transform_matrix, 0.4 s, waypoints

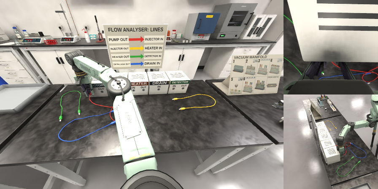R 670 508 850, 0 0 -100, 31 -95 0, 20. Base. Head 14 39. Camera 239 20 1271, 75 18 -63, 24 -97 0
matrix: 0.949 0.314 -0.002 0.670 0.314 -0.949 0.000 0.508 -0.002 -0.001 -1.000 0.850; gripper: 0.020
base: 0.000 0.000 0.000
head: 0.240 0.681

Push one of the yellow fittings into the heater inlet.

matrix: 0.944 0.330 0.019 0.664 0.330 -0.944 0.023 0.506 0.025 -0.015 -1.000 0.860; gripper: 0.021
